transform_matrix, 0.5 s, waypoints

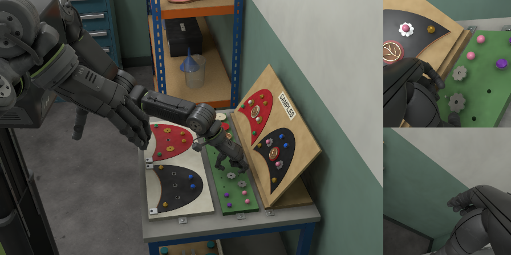R 366 -390 545, 0 0 -100, 100 0 0, 81, tips 13 -10 103, 18 89 104, 3 90 105, -11 90 102, -24 88 86. L 568 98 22, -1 0 -100, -97 23 0, 25, tips 13 -13 91, 13 -65 92, 5 -37 62, -9 -33 56, -18 -33 50. Base. Camera 517 -872 923, -5 80 -60, 100 5 -2
right matrix: -0.001 1.000 -0.003 0.366 1.000 0.001 0.003 -0.390 0.003 -0.003 -1.000 0.545; gripper: 0.081; thumb: 0.013 -0.010 0.103; index: 0.018 0.089 0.104; middle: 0.003 0.090 0.105; ring: -0.011 0.090 0.102; little: -0.024 0.088 0.086
left matrix: -0.233 -0.973 -0.005 0.568 -0.973 0.233 -0.002 0.098 0.003 0.005 -1.000 0.022; gripper: 0.025; thumb: 0.013 -0.013 0.091; index: 0.013 -0.065 0.092; middle: 0.005 -0.037 0.062; ring: -0.009 -0.033 0.056; little: -0.018 -0.033 0.050
base: 0.000 0.000 0.000

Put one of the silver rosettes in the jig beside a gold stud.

right matrix: -0.001 1.000 -0.003 0.365 1.000 0.001 0.003 -0.390 0.003 -0.003 -1.000 0.546
left matrix: -0.232 -0.973 0.002 0.569 -0.973 0.232 -0.004 0.097 0.003 -0.003 -1.000 0.017; thumb: 0.013 -0.014 0.091; index: 0.013 -0.066 0.092; little: -0.017 -0.033 0.049
